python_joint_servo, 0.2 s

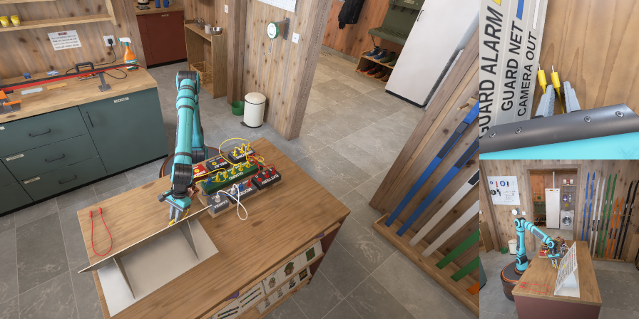R joints 9 5 104 -16 54 -135, 741 -157 15, 25 -26 -93, -72 -69 0, 20. Base. Camera 1442 -65 979, -71 20 -67, 23 97 4
arm.servo_j([0.156, 0.090, 1.823, -0.277, 0.948, -2.359])
arm.gripper.move(0.020)
base.move(0.000, 0.000, 0.000)

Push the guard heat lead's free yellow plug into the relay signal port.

arm.servo_j([0.165, 0.101, 1.809, -0.274, 0.948, -2.369])
